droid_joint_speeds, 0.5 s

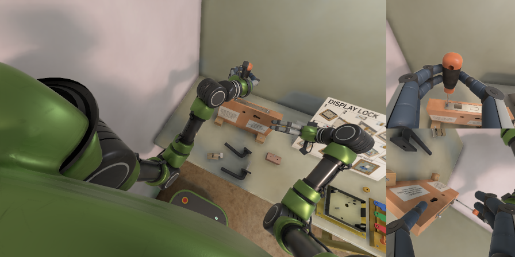R joints 12 13 111 32 -104 -104, 547 -137 232, 6 91 -41, -47 39 79, 90, tips 0 -54 145, 12 53 147, -12 53 146. L joints -15 8 130 26 -66 84, 632 72 371, 95 5 -32, 4 -100 -1, 25, tips 0 22 144, 12 -21 146, -12 -21 146. Torso joints 637. Base. Camera 91 29 825, 43 22 -88, 46 -89 0

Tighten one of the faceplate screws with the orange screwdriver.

[0.00, 0.00, 0.00, 0.00, 0.00, 0.00, 0.29, 0.000, 0.000, 0.000, 0.000, 0.000, 0.000, 0.000, 0.000, 0.000, -0.54, 0.37, -0.55, -1.85, -0.18, 1.32, 0.92, 0.000, 0.000, 0.000, 0.000, 0.000, 0.000, 0.000, 0.000, 0.000, 0.000, 0.000, 0.000, 0.000]
